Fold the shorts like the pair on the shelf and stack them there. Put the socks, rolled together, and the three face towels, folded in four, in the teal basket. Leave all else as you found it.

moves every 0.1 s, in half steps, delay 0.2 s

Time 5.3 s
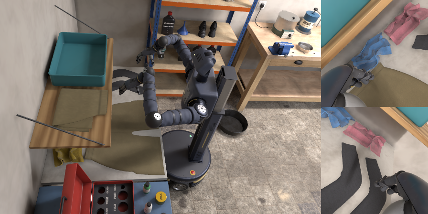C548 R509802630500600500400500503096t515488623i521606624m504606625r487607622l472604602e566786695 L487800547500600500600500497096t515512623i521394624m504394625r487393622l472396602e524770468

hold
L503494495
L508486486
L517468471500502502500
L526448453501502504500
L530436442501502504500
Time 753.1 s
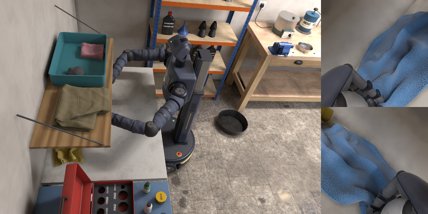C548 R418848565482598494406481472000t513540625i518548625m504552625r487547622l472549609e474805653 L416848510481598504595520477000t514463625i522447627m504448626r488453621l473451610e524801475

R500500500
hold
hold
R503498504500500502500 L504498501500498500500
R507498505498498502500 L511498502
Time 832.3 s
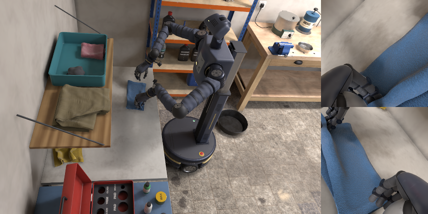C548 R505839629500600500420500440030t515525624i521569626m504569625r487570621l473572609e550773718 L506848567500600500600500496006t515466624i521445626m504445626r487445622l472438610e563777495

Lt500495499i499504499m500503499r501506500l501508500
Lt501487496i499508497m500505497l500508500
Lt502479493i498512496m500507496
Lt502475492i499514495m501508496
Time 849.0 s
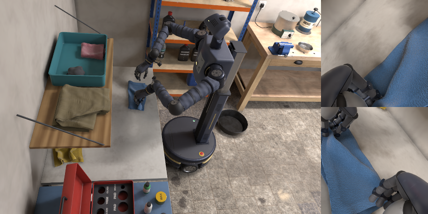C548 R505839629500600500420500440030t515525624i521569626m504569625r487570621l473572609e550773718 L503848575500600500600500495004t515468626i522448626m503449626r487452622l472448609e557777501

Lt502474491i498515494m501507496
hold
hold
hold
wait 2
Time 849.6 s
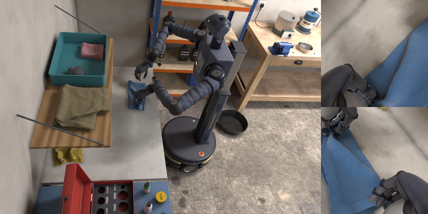C548 R505839629500600500420500440030t515525624i521569626m504569625r487570621l473572609e550773718 L503848575500600500600500495002t515466625i521449626m504449626r487453622l472451609e557777501

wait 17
L498496500
L496490501
L494480503500500502500
L492474503
L489472504501500504500e494482501
L487472504
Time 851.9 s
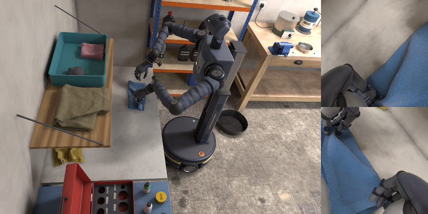C548 R505839629500600500420500440030t515525624i521569626m504569625r487570621l473572609e550773718 L502845575499600500600501495002t515466625i521449626m504449626r487453622l472451609e557776501

L487474504501502504500
L486476502
L484478503501500504500
L483480505
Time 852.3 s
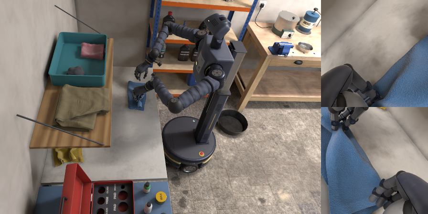C548 R505839629500600500420500440030t515525624i521569626m504569625r487570621l473572609e550773718 L499839576496600500600504494002t515466625i521449626m504449626r487453622l472451609e556773501

L483482505499500504500
L480482504499500504500
L478484504501500506500
L476484504501500506500
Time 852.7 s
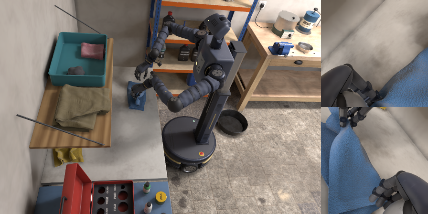C548 R505839629500600500420500440030t515525624i521569626m504569625r487570621l473572609e550773718 L496835577494600500600506494002t515466625i521449626m504449626r487453622l472451609e555771502

L474484505501500506500
L472484505501500506500
L472486505501500506500
L472488505499500506500e490490512
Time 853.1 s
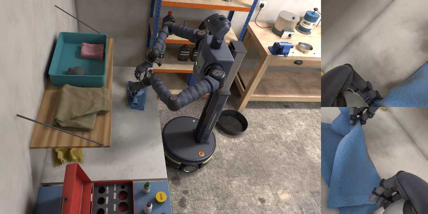C548 R505839629500600500420500440030t515525624i521569626m504569625r487570621l473572609e550773718 L490832578490599501599510494002t515466625i521448626m504449626r487453622l472451609e553770504

L472490505
L472490503501500504500
L472490503501500506500
L472494501501500506500
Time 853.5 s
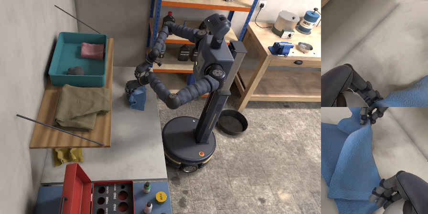C548 R505839629500600500420500440030t515525624i521569626m504569625r487570621l473572609e550773718 L484829579487599500599513494002t515466625i521448626m504449626r487453622l472451609e551769506

L474498503501500506500
L474500501
L474502501501500504500
L476504500499500504500
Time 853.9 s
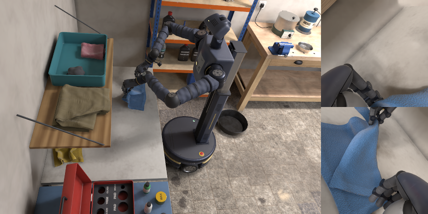C548 R505839629500600500420500440030t515525624i521569626m504569625r487570621l473572609e550773718 L478828579483598501598518494002t515466625i521448626m504449626r487453622l472451609e550770508

L476506500499500504500
L476510500501500504500
L476512500501500504500e494502511
L475514498501500504500
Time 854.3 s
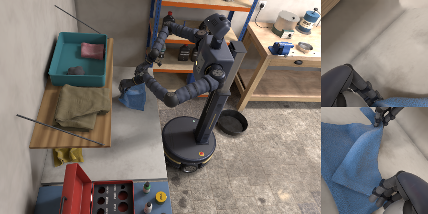C548 R505839629500600500420500440030t515525624i521569626m504569625r487570621l473572609e550773718 L472829579480598501598520494002t515466625i521448626m504449626r487453622l472451609e549771511

L473514497501500504500
L475518498501500504500
L475520498
L477522498
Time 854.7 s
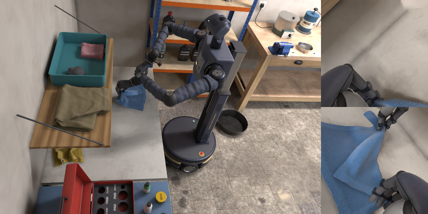C548 R505839629500600500420500440030t515525624i521569626m504569625r487570621l473572609e550773718 L466833579478597501597522494002t515466625i521448626m504449626r487453622l472451609e548773513

L484516499500500502500
L490510500
hold
hold
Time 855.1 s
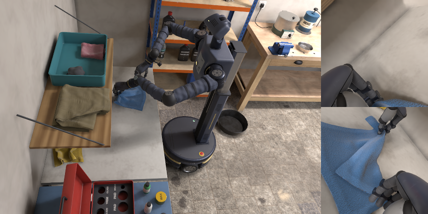C548 R505839629500600500420500440030t515525624i521569626m504569625r487570621l473572609e550773718 L462837579476597502597524494002t515466625i521448626m504449626r487453622l472451609e547775516

L500500500
hold
hold
L497502496
L495504493
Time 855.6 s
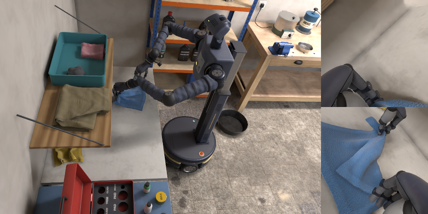C548 R505839629500600500420500440030t515525624i521569626m504569625r487570621l473572609e550773718 L462837579476597502597524494002t515466625i521448626m504449626r487453622l472451609e547775516

L490508490499498496500
L485512486499498494500
L483514487499500492500
L486516488499500492500
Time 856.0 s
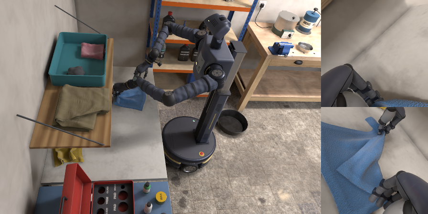C548 R505839629500600500420500440030t515525624i521569626m504569625r487570621l473572609e550773718 L460838577478598501597522495002t515466625i521448626m504449626r487453622l472451609e547775517

L488516490501500492500
L488520490501500492500
L488522490499500492500
L490520492499500494500e493498516
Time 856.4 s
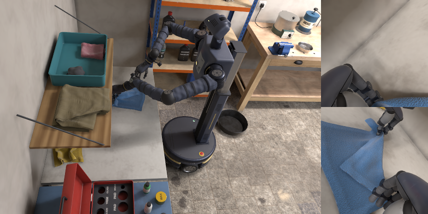C548 R505839629500600500420500440030t515525624i521569626m504569625r487570621l473572609e550773718 L457842574484599501599516495002t515466625i521448626m504449626r487453622l472451609e546776520

L493516493499500494500
L495510497
hold
hold
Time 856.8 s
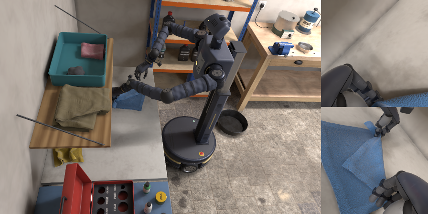C548 R505839629500600500420500440030t515525624i521569626m504569625r487570621l473572609e550773718 L455846573489599500599511495002t515466625i521448626m504449626r487453622l472451609e545776523

hold
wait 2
Lt502481493i499510496m500503498r500497500l499497501
Lt501495497i501494500m500492499r500489501l498488501
Lt500508499i500484500m500486500r500479501l499481501
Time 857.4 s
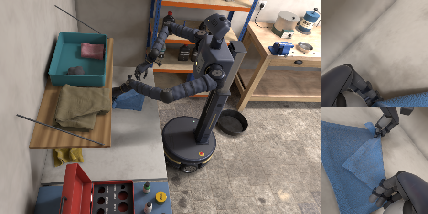C548 R505839629500600500420500440030t515525624i521569626m504569625r487570621l473572609e550773718 L455847573489599500599511495003t515466625i521449626m504448626r487451622l472450610e545776523

Lt500512499i500481499m500481500r500484500l501479500
Lt500515500i500482498m500484500r501491499l502487499
Lt500508500i500492499m500492499r500493499l501493499
Lt500502500i500498500m500498500l501497499
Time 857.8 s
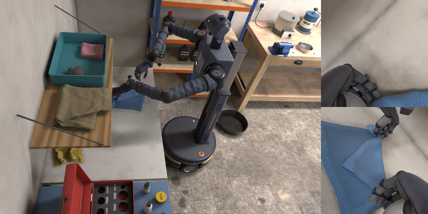C548 R505839629500600500420500440030t515525624i521569626m504569625r487570621l473572609e550773718 L455847573489599500599511495030t515476624i521431625m504430626r487434622l472429610e545776523

hold
hold
hold
hold
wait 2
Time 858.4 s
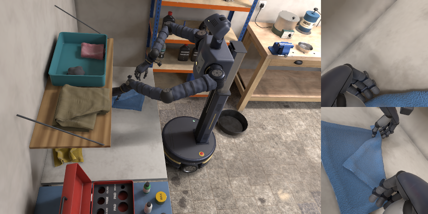C548 R505839629500600500420500440030t515525624i521569626m504569625r487570621l473572609e550773718 L455847573489599500599511495034t515478624i521429625m504428625r487428622l473426609e545776523

R500500500500502500500t500498500i500502500m500502500r500502500l500502500 L500488500502500500500
R502500500500506500500 L500474500
R504500497500512500500 L500454500
R504500497500518500500 L502442500500502498500
R506500497498520500500 L513446496499504496500
R505500495500520500500 L527458491499504496500
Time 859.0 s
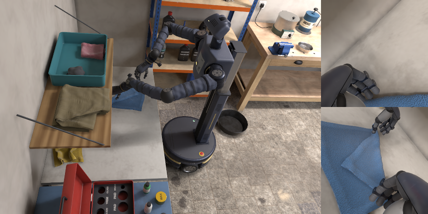C548 R505839629500600500416500446033t515523624i521571626m503571625r487572621l472574609e549775718 L455840573489599501599511495034t515478624i521429625m504428625r487428622l473426609e545772520

R503500495500520500500 L550468485501506494500e518472452
R503500495500520500500 L566474480501508494500e524472443
R504500497500518502500 L573484479499508494500
R504498497500514502500 L572494483499508494500
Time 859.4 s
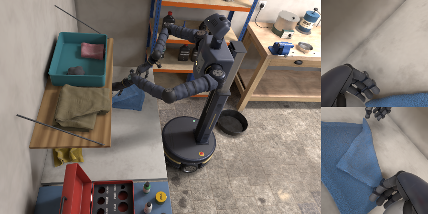C548 R506839628500600499408500461033t515523624i521571626m503571625r487572621l472574609e548777716 L465830570493600501599507490034t515478624i521429625m504428625r487428622l473426609e548766510

R502500500500514500500 L567500486499508494500
R502502500500514498500 L563504489499508494500
R502502498500512500500 L563508489501508494500
R502500498500510500500 L565512488501506496500e527494467
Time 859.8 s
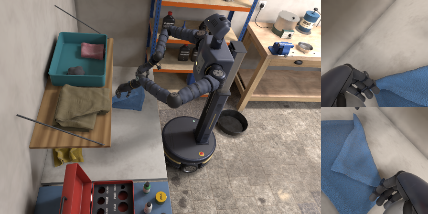C548 R506839628500600499405500470033t515523624i521571626m503571625r487572621l472574609e548779714 L478830567496600501599504485034t515478624i521429625m504428625r487428622l473426609e555765500

R502500498500510500500 L565516490499506496500e527496469
R502502498500510500500 L566520492499506496500
R502504500502508500500 L566528492499506496500
R500504500502506500500 L564532493
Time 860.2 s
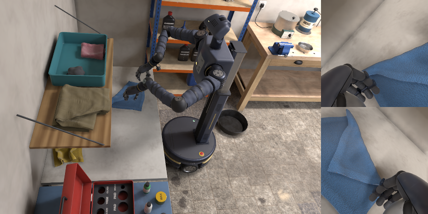C548 R507839627500600499403500477033t515523624i521571626m503571625r487572621l472574609e547780712 L492832565499600501598501480034t515478624i521429625m504428625r487428622l473426609e561765493

R500502500500504500500 L548526495500504498500
L530518499
L513508502
hold
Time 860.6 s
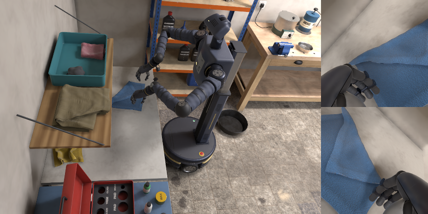C548 R507840627500600500402500481033t515523624i521571626m503571625r487572621l472574609e546781711 L504838563500600500597500477034t515478624i521429625m504428625r487428622l473426609e566768489

hold
hold
R500502498 L498502498500502500500
R497506496 L497506496500504500500
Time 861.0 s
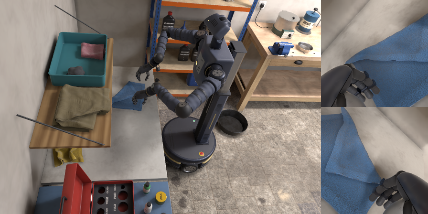C548 R507840627500600500402500481033t515523624i521571626m503571625r487572621l472574609e546781711 L505839564500600500597500477034t515478624i521429625m504428625r487428622l473426609e566768489

R497510492 L493514493500508500500
R494514491502498500500 L490520492500510500500
R494518491 L490522492500510500500
R495518495500498500500 L493520495500508500500
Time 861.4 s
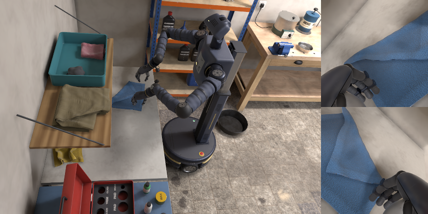C548 R506842626500600500402500481033t515523624i521571626m503571625r487572621l472574609e546782710 L503841563500600500596500472034t515478624i521429625m504428625r487428622l473426609e567769489

R497518496e497500496 L495520497
R500520498e499504496 L500522500498502500500
R500522500e501510496 L500524500
R500524502 L500524500
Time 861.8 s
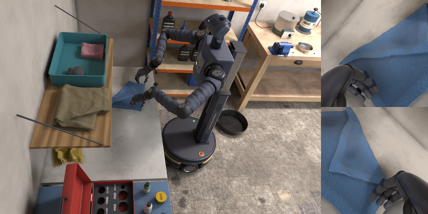C548 R505846625500600500402500480033t515523624i521571626m503571625r487572621l472574609e545783708 L502846562500600500595499468034t515478624i521429625m504428625r487428622l473426609e566771489

R500518500 L500518500
R500510500 L500510500
R500504500
hold
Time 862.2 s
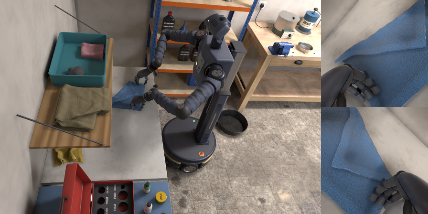C548 R505850625500600500402500480033t515523624i521571626m503571625r487572621l472574609e546785708 L502850562501600499595499468034t515478624i521429625m504428625r487428622l473426609e566773490

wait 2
R500502500 L500504500
R500504500 L502506500
R500504500 L502508500
L500508500
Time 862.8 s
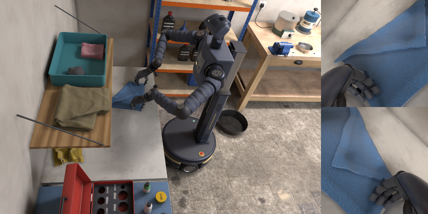C548 R505851625500600500402500480033t515523624i521571626m503571625r487572621l472574609e546786708 L502851562500600499595499468034t515478624i521429625m504428625r487428622l473426609e566773490

R500504500 L500510500
hold
R500504500m501500501
Rt500499501i500501500 Lt501499501
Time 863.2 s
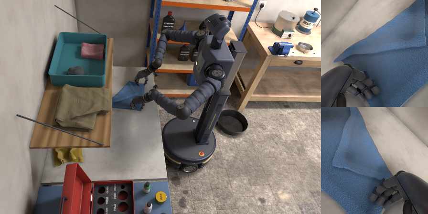C548 R505851625500600500402500480033t515523624i521571626m504571625r487572621l472574609e546786708 L502851562500600500595500468034t515478624i521429625m504429625r487428622l473426609e566774490

R500504500
hold
Li501499501
Rt500498500
R500506500t500505500i500496500m500495500r500496500l500495500 Lt501494500i500503501m500504501r500504500l500504500
Rt500506500i500495500m500494500r500495500 Lt500493499i500506500m500505500r500505500l500505500
Ri500495500l500495500 L502508500i500507500m500505500r500505500l500505500
Rt500506500i500494500m500494500r500495500l500495500 Lt500494500i500508500m500506500r500505500l500505500
